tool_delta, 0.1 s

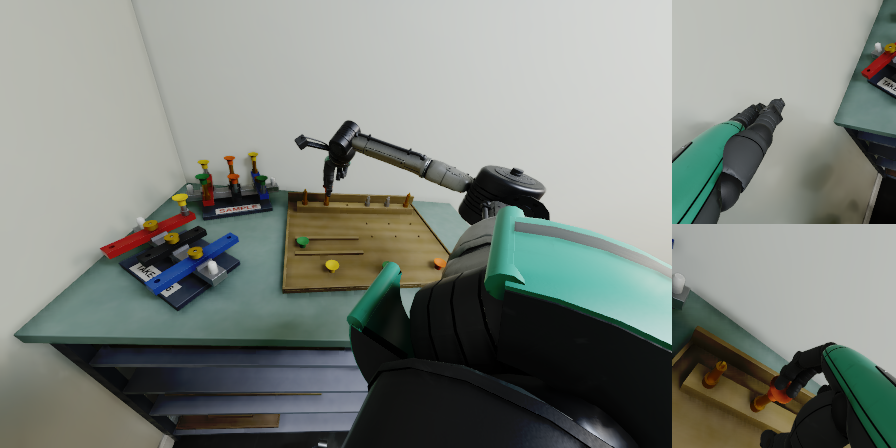R 12 325 655, -2 100 7, -6 -7 100, 41, tips 15 18 125, 24 74 124, 6 74 123, -10 40 66, -22 39 59. L -344 113 0, -1 100 0, 82 0 -57, 29, tips 55 -104 74, 27 -143 97, 4 -154 102, -18 -145 97, -40 -121 88. Base. Head -55 31. Camera 1304, 6 58 81, 99 -11 0

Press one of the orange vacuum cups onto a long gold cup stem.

R500500501506499500504t499500500i500504502m501504504r500500500l500501500 L504497500500500500501t500500500i500501501m500501501r500500500l499498497 B500500500
